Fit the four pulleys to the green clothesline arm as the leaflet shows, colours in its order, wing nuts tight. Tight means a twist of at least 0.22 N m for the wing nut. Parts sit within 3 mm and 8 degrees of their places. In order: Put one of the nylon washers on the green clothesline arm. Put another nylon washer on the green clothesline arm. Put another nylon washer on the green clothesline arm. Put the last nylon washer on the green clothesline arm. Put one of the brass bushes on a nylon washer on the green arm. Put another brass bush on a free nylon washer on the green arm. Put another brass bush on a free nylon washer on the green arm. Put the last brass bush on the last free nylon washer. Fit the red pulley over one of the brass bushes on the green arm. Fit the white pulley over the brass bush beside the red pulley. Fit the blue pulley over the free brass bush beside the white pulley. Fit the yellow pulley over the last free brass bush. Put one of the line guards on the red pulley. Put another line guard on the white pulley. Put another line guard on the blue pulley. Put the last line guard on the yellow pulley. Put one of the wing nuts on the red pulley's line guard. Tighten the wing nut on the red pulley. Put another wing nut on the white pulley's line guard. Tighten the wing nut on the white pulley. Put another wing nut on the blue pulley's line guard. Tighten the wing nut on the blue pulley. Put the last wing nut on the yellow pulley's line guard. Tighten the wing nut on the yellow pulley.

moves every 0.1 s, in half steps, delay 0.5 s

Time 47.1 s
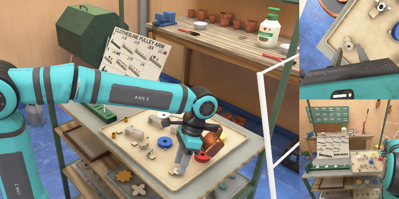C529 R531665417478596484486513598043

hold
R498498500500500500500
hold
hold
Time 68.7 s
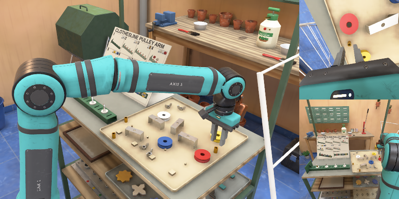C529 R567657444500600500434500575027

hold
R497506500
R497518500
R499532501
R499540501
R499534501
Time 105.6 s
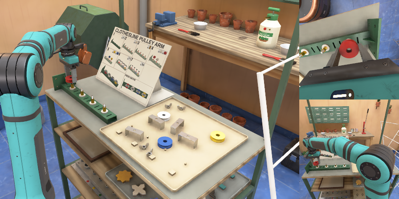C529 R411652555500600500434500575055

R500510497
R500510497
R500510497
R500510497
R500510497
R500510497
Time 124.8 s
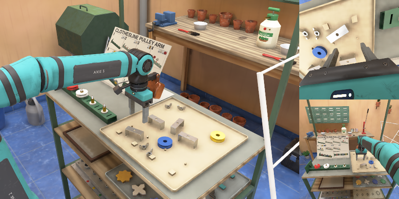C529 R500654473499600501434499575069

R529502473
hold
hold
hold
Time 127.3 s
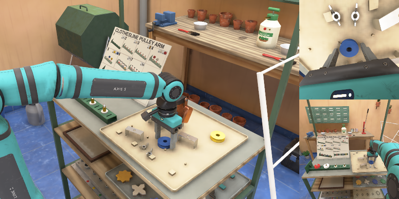C529 R522668454500600500434500575069

hold
hold
hold
R495478503
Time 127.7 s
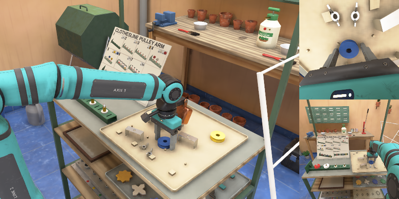C529 R521668454500600500434500575055

R486456509
R465436528
R439432548
R419438565
R408450574
R401468578
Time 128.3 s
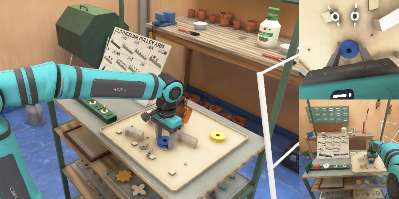C529 R521666455500600500434500575055

R399480581
R399486581
R399488581
R399488581
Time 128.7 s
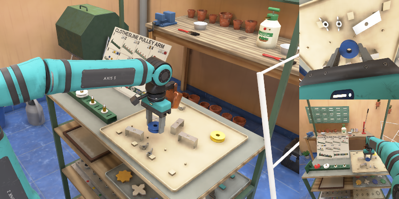C529 R508654465501600500434501575055

R399490581
R397490583
R397490583
R397490583
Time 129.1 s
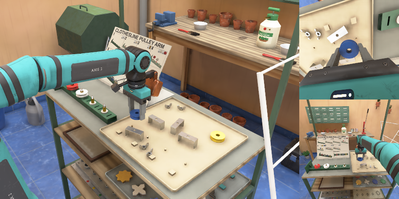C529 R490651480501600499434501575055

R399490581
R399488581
R400490580
R408498574
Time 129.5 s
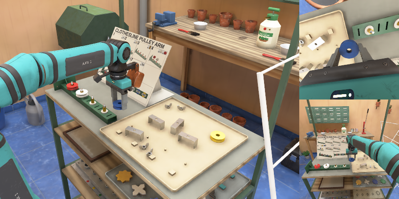C529 R474650494501600500434501575055

R423506563
R450518538
R474524520
R493520505
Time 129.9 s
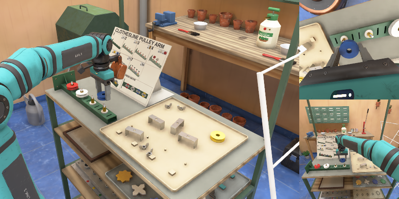C529 R453647510501600500434501575055

hold
hold
hold
hold
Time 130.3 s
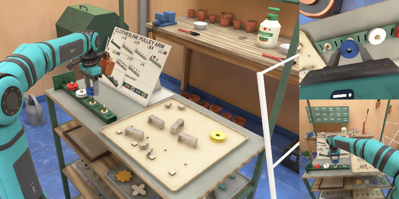C529 R443650519500600500434500575055

hold
hold
R498498496
hold
hold
R500496497
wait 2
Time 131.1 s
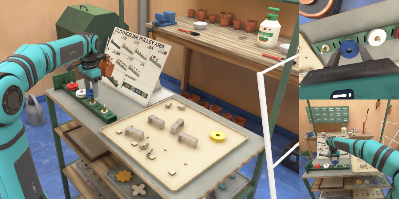C529 R443652519500600500434500575055

R500500497
R500504497
R500506497
R500508497
R500510497
R500510497
R500510497
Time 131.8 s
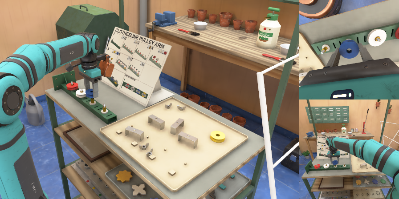C529 R443652519500600500434500575055

R500510497
R500510497
R499510499
R499510499
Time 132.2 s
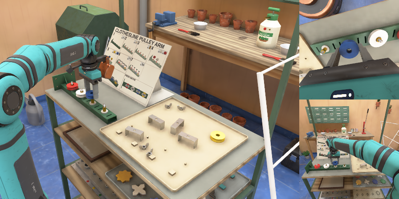C529 R443654519500600500434500575055

R500510497
R500510497
R500508497
R500508497
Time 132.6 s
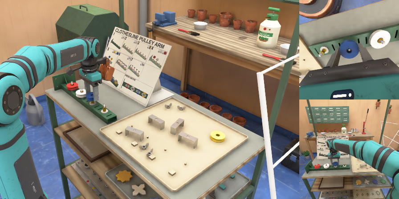C529 R443656519500600500434500575055

R500510497
R500510497
R499510499
R499508499
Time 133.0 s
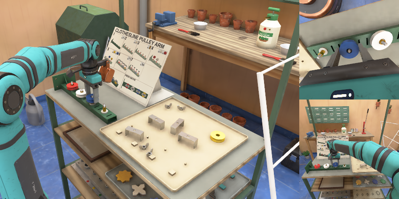C529 R443659519500600500434500575055

hold
hold
R500498497
hold
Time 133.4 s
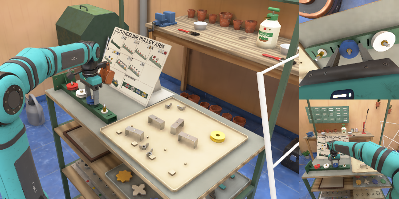C529 R443661519500600500434500575055

hold
R500498497500500500515
R500498497500500500509
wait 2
R500488497
R500468497
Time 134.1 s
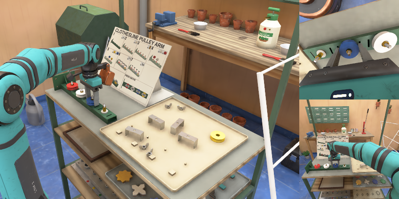C529 R443662519500600500434500575055

R501442496
R505416494
R526420486
R558446474
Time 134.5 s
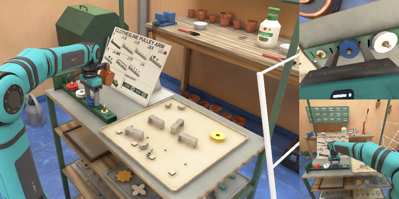C529 R443662519500600500434500575064

R588478461500500500505
R608496454
R614506449
R619508447
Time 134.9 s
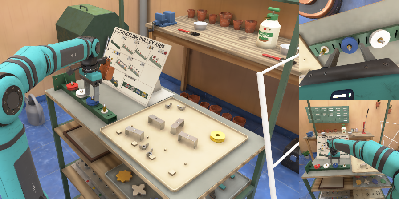C529 R443651519500600500434500575064

R619510447
R619508447
R619510447
R620508449
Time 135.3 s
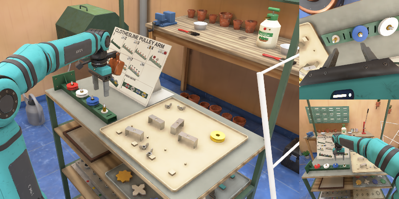C529 R460647512499600500434499575069

R620508449
R619508450
R617510449
R619510447
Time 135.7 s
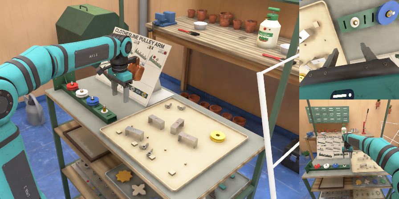C529 R478649504499600500434499575069

R619510447
R620510449
R617510449
R617508449
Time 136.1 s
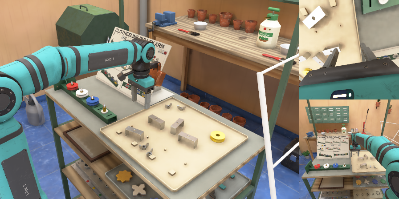C529 R500650495499600501434499575069

R617508449
R620510449
R620510449
R619510450
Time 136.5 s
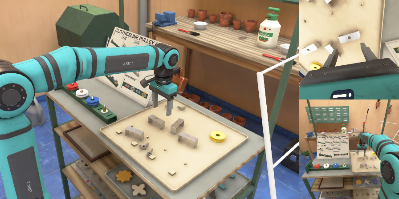C529 R522652486499600501434499575069

R615508452
R606508455
R587506462
R562504472
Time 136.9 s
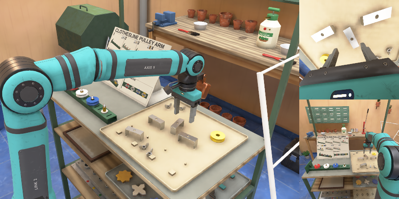C529 R544654477499600501434499575069

R536502484
hold
hold
hold
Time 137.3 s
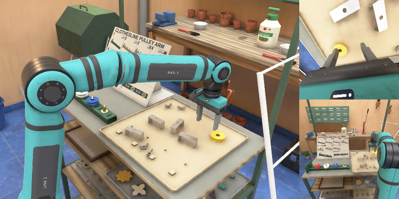C529 R565656468499600501434499575069

hold
hold
R499498501
R497496503
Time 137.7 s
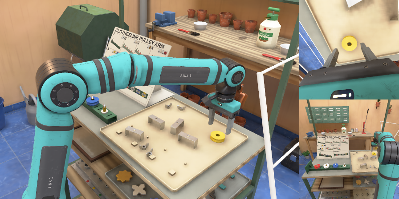C529 R574657464500600500434500575069

hold
hold
R497498500
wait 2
R497510500
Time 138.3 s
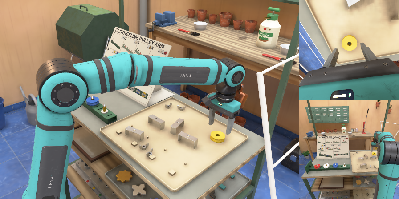C529 R574657465500600500434500575069

R497524500
R497542500
R497550500
R497544500
R497530500
R497514500
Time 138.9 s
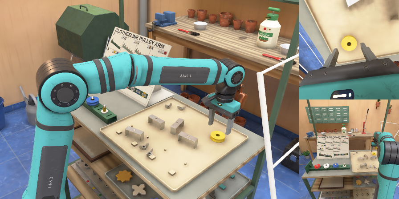C529 R573659465500600500434500575069

hold
hold
R499496499500500500475
hold
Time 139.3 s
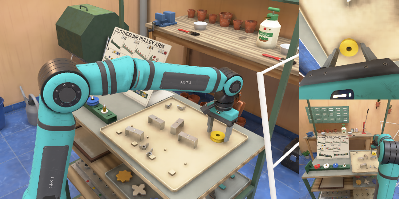C529 R573667465500600500434500575069

hold
R497498500
hold
hold
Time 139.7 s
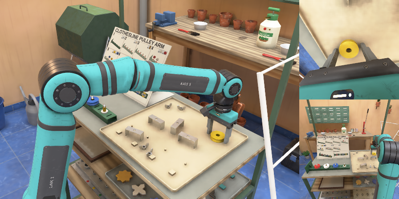C529 R573668465500600500434500575061

R482490505
R462480509
R432464520
R411454528
R397446535
R393446533
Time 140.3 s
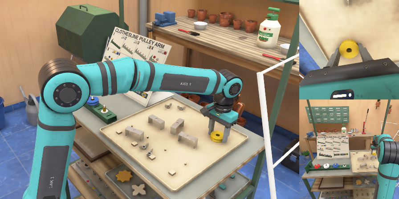C529 R573668465500600500434500575055

R391446532
R391446532
R392448535
R390452536
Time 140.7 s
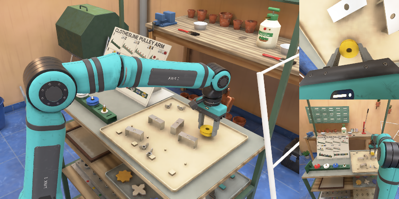C529 R559661470500600500434500575055

R389458535
R384462534
R384468534
R383476535
